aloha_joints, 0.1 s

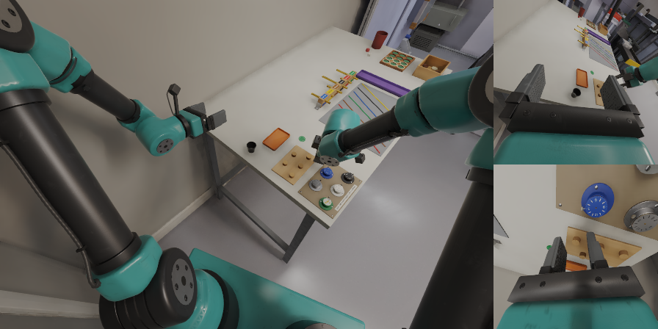R joints -20 44 122 -73 20 -4, 588 -32 63, 24 8 -97, -97 -1 -24, 36. L joints 34 19 131 116 58 24, 501 335 206, 91 -38 -16, -33 -91 26, 94. Camera 37 27 691, 54 22 -81, 38 -93 0
[0.601, 0.337, 2.292, 2.019, 1.010, 0.413, 1.00, -0.343, 0.761, 2.130, -1.266, 0.341, -0.063, 0.38]

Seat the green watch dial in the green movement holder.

[0.600, 0.337, 2.292, 2.019, 1.010, 0.413, 1.00, -0.331, 0.784, 2.095, -1.432, 0.314, 0.346, 0.38]
